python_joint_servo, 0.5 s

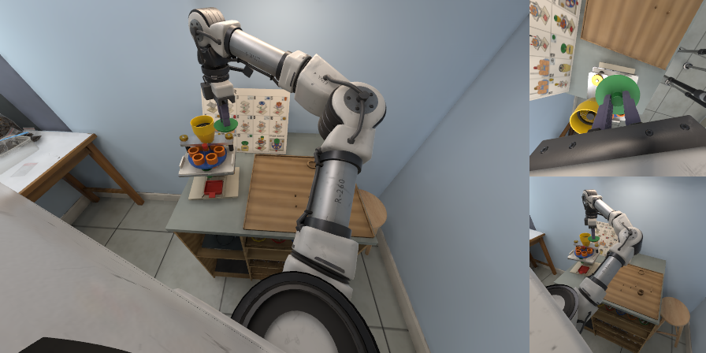R joints 3 113 -80 81 -68 103 119, 650 355 1106, -1 0 -100, -61 -79 1, 19. Torso joints 609. Base. Camera 242 33 1399, 61 28 -74, 41 -91 0
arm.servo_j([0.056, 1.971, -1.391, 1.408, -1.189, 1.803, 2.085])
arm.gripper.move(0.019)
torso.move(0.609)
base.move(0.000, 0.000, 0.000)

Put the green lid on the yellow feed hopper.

arm.servo_j([-0.267, 1.989, -1.498, 1.037, -1.242, 1.836, 2.034])
arm.gripper.move(0.011)
